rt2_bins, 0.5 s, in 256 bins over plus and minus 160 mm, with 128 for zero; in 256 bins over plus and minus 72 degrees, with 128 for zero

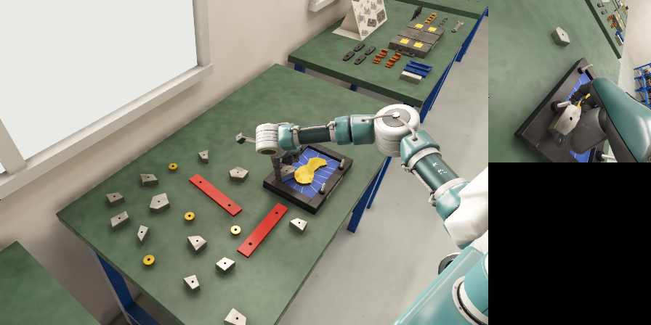R 644 -233 900, -18 -8 -98, 43 -90 -1, 36, tips 16 13 124, 16 82 125, 6 45 62, -10 42 56, -22 41 51. Base. Camera 98 374 1696, 56 -45 -69, -61 -79 2

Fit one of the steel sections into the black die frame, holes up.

0 127 127 121 128 128 128 196 127 110 131 127 146 131 128 128 128 128 128 128 128 128 128 128 128 128
